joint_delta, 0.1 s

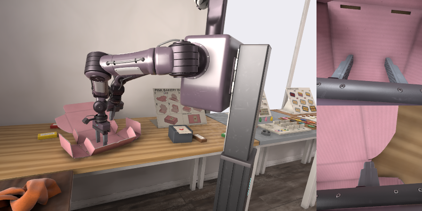R joints 89 -7 -117 46 -61 -1 -21, 652 7 896, 34 -7 -94, -19 -98 0, 0. L joints 84 23 -115 68 -62 5 37, 551 165 815, 0 -1 -100, 98 -19 0, 66. Torso joints 770. Base. Camera -202 769 1261, 53 -81 -23, -83 -56 6

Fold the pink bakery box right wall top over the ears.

R500498500496500502498500 L494499497494506499497500 B500500500
